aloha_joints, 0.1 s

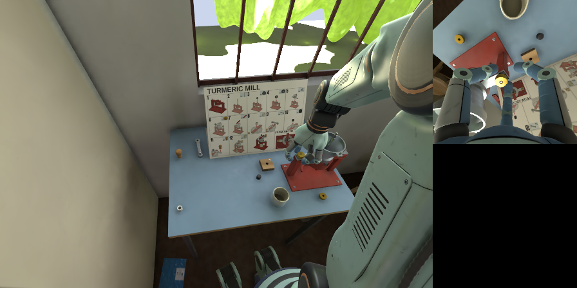R joints 35 8 120 9 43 -59, 306 -220 145, 1 0 -100, 95 30 1, 36, tips 0 -22 145, 23 13 146, -21 21 147. Torso joints 192. Base. Camera 50 184 676, 60 -23 -77, -35 -94 0
[0.613, 0.137, 2.103, 0.162, 0.753, -1.028, 0.25, 0.000, -0.022, 0.145, 0.023, 0.013, 0.146, -0.021, 0.021, 0.147, 0.192, 0.000, 0.000, 0.000]

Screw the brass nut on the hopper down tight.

[0.647, 0.132, 2.117, 0.168, 0.750, -1.065, 0.25, 0.000, -0.025, 0.146, 0.023, 0.013, 0.146, -0.022, 0.013, 0.146, 0.192, 0.000, 0.000, 0.000]
